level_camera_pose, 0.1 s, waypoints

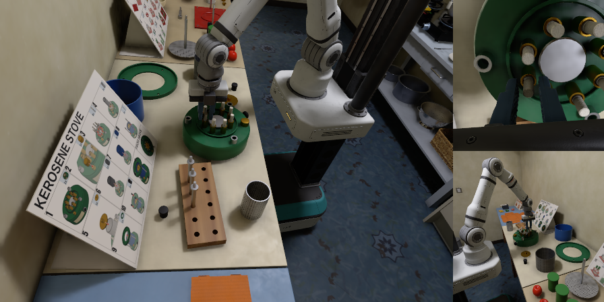R 11 608 703, 0 100 0, 99 0 16, 22. Base. Camera 722, 9 73 67, 99 -13 0
R503652426500600500599500516022 B500500500

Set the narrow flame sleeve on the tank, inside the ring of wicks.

R503648426
